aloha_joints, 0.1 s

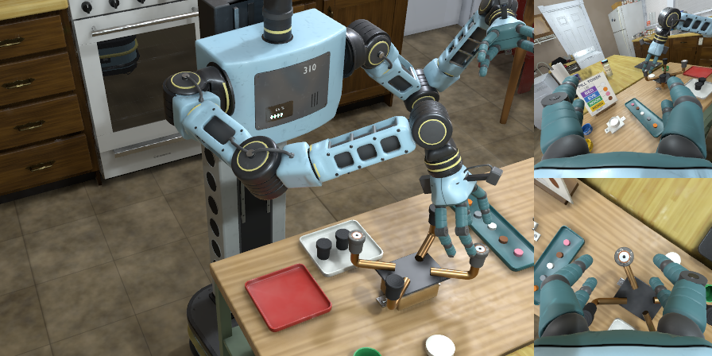R joints 85 2 -60 64 -122 90 -64, 617 44 158, 41 20 -89, 45 -89 1, 78, tips 19 -47 131, 19 47 131, -19 47 131, -19 -47 131. L joints -3 41 64 125 111 -82 50, 378 385 302, 79 -61 -8, -61 -74 -29, 112, tips 19 66 131, 19 -66 131, -19 -66 131, -19 66 131. Torso joints 658. Base. Camera 1159 -713 957, -67 42 -62, 53 85 -1
[-0.047, 0.715, 1.120, 2.174, 1.945, -1.438, 0.866, 1.00, 0.019, 0.066, 0.131, 0.019, -0.066, 0.131, -0.019, -0.066, 0.131, -0.019, 0.066, 0.131, 1.489, 0.035, -1.041, 1.109, -2.136, 1.569, -1.111, 0.70, 0.019, -0.047, 0.131, 0.019, 0.047, 0.131, -0.019, 0.047, 0.131, -0.019, -0.047, 0.131, 0.658, 0.000, 0.000, 0.000]

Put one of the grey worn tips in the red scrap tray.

[0.039, 0.672, 1.087, 2.202, 1.884, -1.507, 0.909, 0.85, 0.019, 0.054, 0.131, 0.019, -0.054, 0.131, -0.019, -0.054, 0.131, -0.019, 0.054, 0.131, 1.471, 0.037, -1.051, 1.111, -2.144, 1.551, -1.111, 0.51, 0.019, -0.035, 0.131, 0.019, 0.035, 0.131, -0.019, 0.035, 0.131, -0.019, -0.035, 0.131, 0.658, 0.000, 0.000, 0.000]
